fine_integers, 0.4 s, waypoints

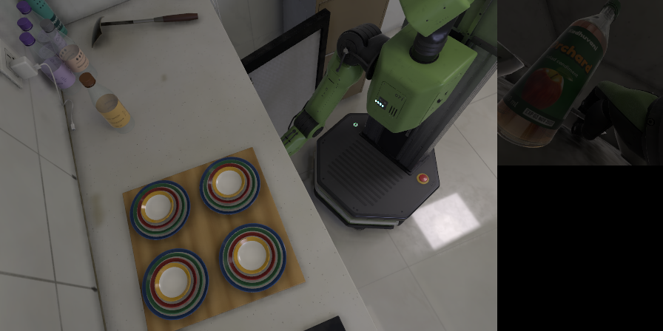R 696 -221 33, 81 -3 -59, 59 -3 81, 5, tips 15 30 125, 24 49 125, 6 50 124, -10 41 59. Base. Camera 714 230 1254, -19 -38 -90, -75 65 -11
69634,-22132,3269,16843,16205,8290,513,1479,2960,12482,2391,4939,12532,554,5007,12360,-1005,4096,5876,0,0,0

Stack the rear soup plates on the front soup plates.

69819,-22074,6134,16983,16370,8093,0,1703,5243,11755,2137,4090,12177,528,4534,12122,-1004,4181,5677,-2,0,-1
